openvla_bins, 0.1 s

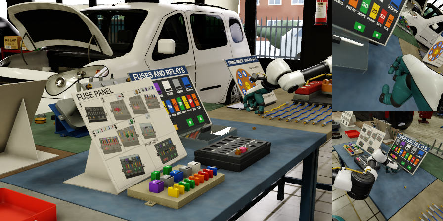R 348 13 1831, -4 97 26, -50 -24 83, 17, tips 17 24 106, 17 70 108, 6 43 74, -10 40 66, -21 39 59. Base. Camera 457, 1 -98 -19

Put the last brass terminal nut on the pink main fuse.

131 125 141 128 142 132 47 128 128 128 128 128 128 128 128 128 128 128 128 128 128 128 128 128 128
